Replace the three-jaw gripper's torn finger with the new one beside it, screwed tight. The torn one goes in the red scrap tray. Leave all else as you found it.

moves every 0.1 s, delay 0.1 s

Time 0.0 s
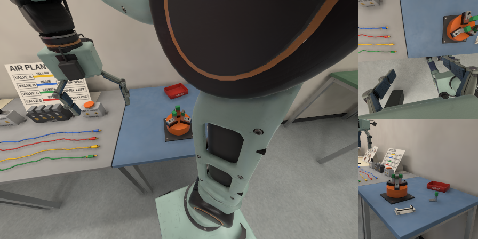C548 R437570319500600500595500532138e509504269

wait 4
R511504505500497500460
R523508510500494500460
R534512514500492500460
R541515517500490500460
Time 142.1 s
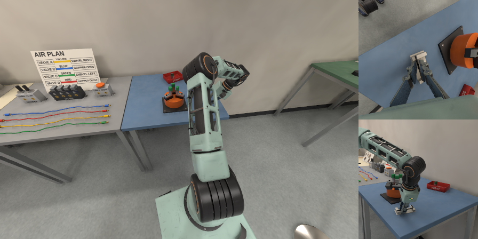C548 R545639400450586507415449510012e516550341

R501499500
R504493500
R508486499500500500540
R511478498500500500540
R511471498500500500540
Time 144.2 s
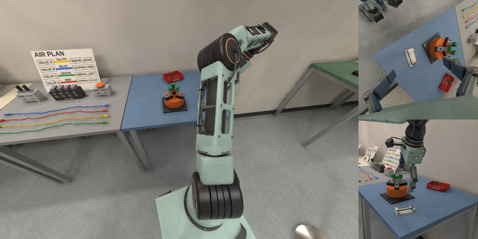C548 R554596399450586508415449511138e526536331

hold
hold
hold
hold
hold
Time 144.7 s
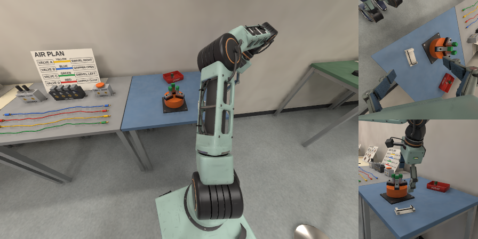C548 R554596399450586508415449511138e526536331

done
